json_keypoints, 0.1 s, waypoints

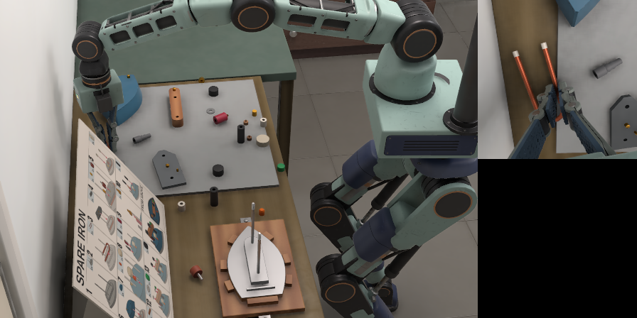R 708 48 815, -3 3 -100, -92 -39 2, 7. Base. Camera 419 1418 1988, -1 -75 -66, -100 1 1
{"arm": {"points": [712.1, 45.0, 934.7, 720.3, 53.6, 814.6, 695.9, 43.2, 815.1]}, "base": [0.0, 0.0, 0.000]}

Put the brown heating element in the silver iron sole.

{"arm": {"points": [689.7, 35.6, 951.3, 695.2, 43.0, 831.2, 676.8, 35.2, 831.6]}, "base": [0.1, 0.0, 0.000]}
